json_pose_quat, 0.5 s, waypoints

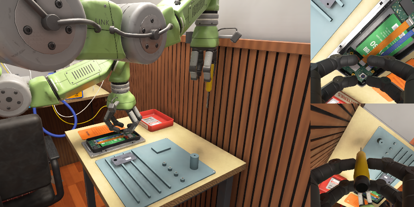R 627 -86 1061, 0 0 -100, -89 -46 0, 11, tips 19 -14 130, 18 13 131, -18 6 130, -18 -6 130. L 499 143 860, 5 4 -100, -59 81 0, 12, tips 18 14 130, 18 -14 131, -18 -14 131, -18 14 131. Base. Camera 116 -478 1218, 61 72 -34, 76 -65 0
{"right": {"position": [0.627, -0.086, 1.061], "rotation": [0.001, 0.854, -0.520, 0.000], "gripper": 0.011, "thumb": [0.019, -0.014, 0.130], "index": [0.018, 0.013, 0.131], "middle": [-0.018, 0.006, 0.130], "ring": [-0.018, -0.006, 0.130]}, "left": {"position": [0.499, 0.143, 0.860], "rotation": [0.029, -0.308, 0.951, 0.010], "gripper": 0.012, "thumb": [0.018, 0.014, 0.130], "index": [0.018, -0.014, 0.131], "middle": [-0.018, -0.014, 0.131], "ring": [-0.018, 0.014, 0.131]}, "base": [0.000, 0.000, 0.000]}

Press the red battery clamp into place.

{"right": {"gripper": 0.000, "thumb": [0.019, -0.006, 0.125], "index": [0.025, -0.001, 0.123], "middle": [-0.018, -0.005, 0.122], "ring": [-0.018, 0.006, 0.122]}, "left": {"position": [0.506, 0.148, 0.861], "rotation": [0.049, -0.608, 0.791, 0.038], "gripper": 0.011, "thumb": [0.018, 0.014, 0.131]}}
